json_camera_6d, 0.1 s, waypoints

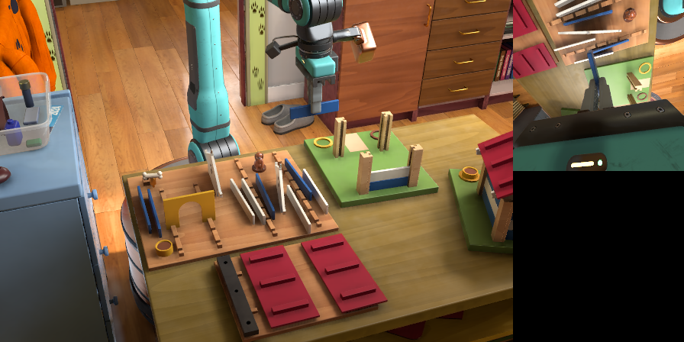R 123 -138 1280, 5 82 57, -26 -54 80, 5. Camera 839, -1 -83 -56
{"arm": {"position": [0.123, -0.138, 1.280], "rotation": [-0.964, 0.189, -0.188, -0.262, -0.543, 0.798], "gripper": 0.005}}

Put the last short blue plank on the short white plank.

{"arm": {"position": [0.212, -0.120, 1.291], "rotation": [-0.965, 0.200, -0.167, -0.251, -0.543, 0.802], "gripper": 0.000}}
